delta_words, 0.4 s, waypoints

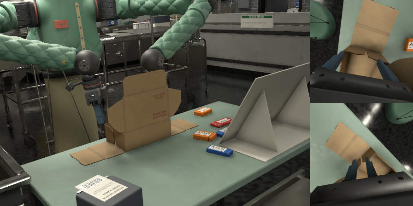R -221 390 1158, 12 99 4, -5 -4 100, 25. L -25 420 1289, -1 100 3, 65 3 -76, 98. Base. Camera 504, -2 28 96, 100 6 0

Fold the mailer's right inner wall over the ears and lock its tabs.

R left 29 down 2 near 41 cw 18 tipleft 2 L down 13 tipaway 0 open 1
